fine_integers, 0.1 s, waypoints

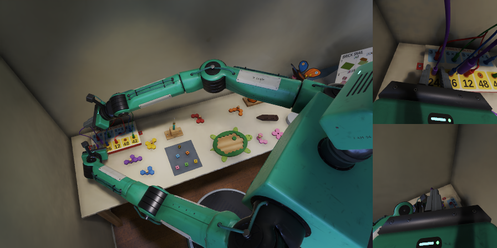R 813 219 287, 57 55 -61, 69 -72 0, 0. L 839 223 47, 65 -49 -58, -60 -80 0, 24. Base. Camera 217 380 1108, 28 -45 -85, -79 -61 6
81332,21885,28698,-23740,-9586,-11693,0,83949,22313,4720,24319,-8162,12467,2357,0,0,0

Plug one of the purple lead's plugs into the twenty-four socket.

81247,21779,28708,-23685,-9614,-11611,0,82802,23106,6014,24393,-8138,12251,2357,8,-23,-1
